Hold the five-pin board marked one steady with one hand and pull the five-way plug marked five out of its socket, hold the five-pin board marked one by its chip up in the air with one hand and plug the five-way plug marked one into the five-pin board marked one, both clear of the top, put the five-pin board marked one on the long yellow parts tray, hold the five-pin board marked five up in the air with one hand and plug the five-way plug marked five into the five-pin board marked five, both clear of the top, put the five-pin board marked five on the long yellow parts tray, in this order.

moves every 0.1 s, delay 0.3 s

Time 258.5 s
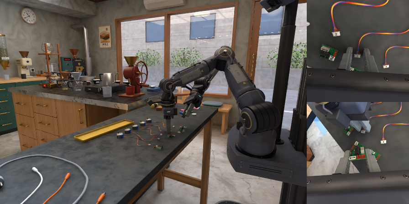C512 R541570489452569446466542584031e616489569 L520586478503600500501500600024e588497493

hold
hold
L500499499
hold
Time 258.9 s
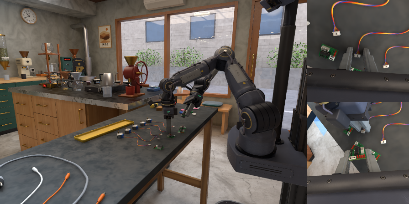C512 R541570489452569446466542584031e616489569 L520587479503600500500500600014e588497493

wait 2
L500497500
L498494501
L495489502502500501500
L493484503504500501500
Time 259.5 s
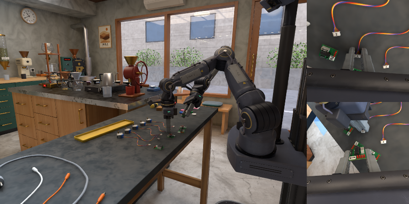C512 R541570489452569446466542584031e616489569 L519586479504600500500500600014e588497493

L492481503508500502500
R500499500 L491479503511500504500
R496498499500500499500 L491478502514501505500
R491497499499500497500 L492479503516501506500
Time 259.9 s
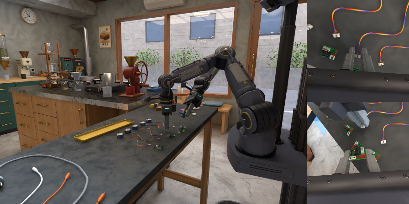C512 R541570489452569446466542584031e616489569 L516580480502600506500494600014e588494490

R482494499499500495500 L492481502516500506500
R474492499499500494500 L491482502516500506500
R468491498498501493500 L491485502517500506500
R466491496498501493500 L492487502517500506500
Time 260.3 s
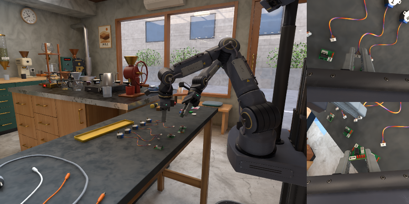C512 R536568489455570445468545584031e612493572 L512571481493596528503472596014e588485478

R468495493498500494500 L492489502517501506500
R472501491499500495500 L492491502516501506500
R479507490 L492493503516500506500e488496478
R485509489 L492495503516500506500
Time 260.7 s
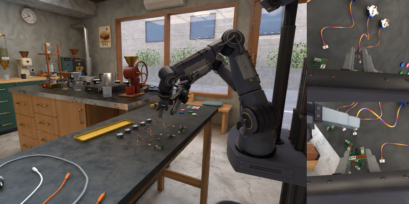C512 R522565487462573443473550582031e600502572 L508565482485584552507449586014e585479465

R490508491 L492497502517500506500
R495505495500500500500 L492499502516500506500
R499502498 L493500502515500506500
L495500501512500505500
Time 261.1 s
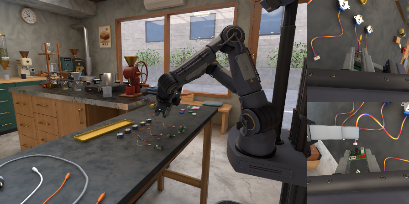C512 R514569483464574443475551582031e592507567 L504564484479568570513430571014e579477455

R501499500 L496500501509500504500
L498500501506500502500
hold
hold
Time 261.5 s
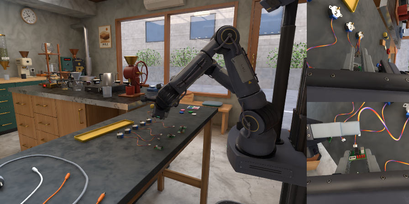C512 R514569482464574443475551582031e591507567 L501564484474552582518420557014e572479450

L501499500
hold
hold
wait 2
L502499501
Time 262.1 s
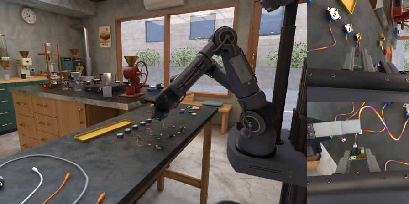C512 R514569482464574443475551582031e591507567 L501564484474550583519418555014e570480450

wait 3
L504500500499502504500
L508500501497504508500
L511500502496505511500
L512501503496505511500
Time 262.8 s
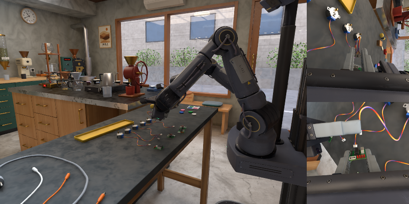C512 R514569482464574443475551582031e591507567 L501564484474550583520419555014e571480449

L510501502497504507500e505498502
L507501501499502503500
L504501500
hold
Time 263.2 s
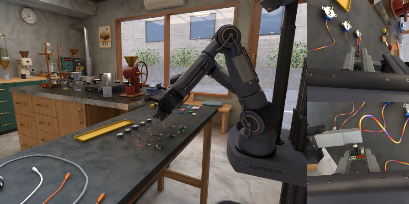C512 R514569482464574443475551582031e591507567 L505565485472550582535426557014e574478449

hold
hold
L503500501500500499500
L504501501500501498500
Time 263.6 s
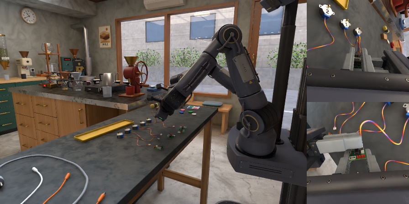C512 R514569482464574443475551582031e591507567 L506565485472550582537427557014e574478449

L504502500
L504501500
L505501500
L505501501
L505501501
